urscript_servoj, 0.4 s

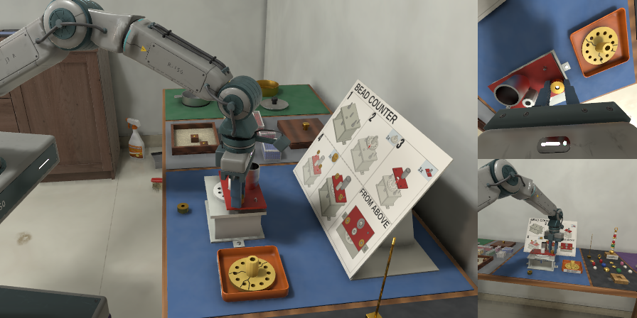R joints -3 53 -17 62 15 66 173, 717 -60 105, 0 0 -100, -11 -99 0, 26. Torso joints 469. Camera 799 -837 636, -9 87 -49, 99 12 2
servoj([-0.0573, 0.9327, -0.3004, 1.0804, 0.2628, 1.1596, 3.0167])
rq_move(195)
set_torso([0.469])

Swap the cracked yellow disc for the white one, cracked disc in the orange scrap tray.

servoj([-0.0560, 0.9327, -0.2976, 1.0799, 0.2603, 1.1595, 3.0057])
rq_move(161)
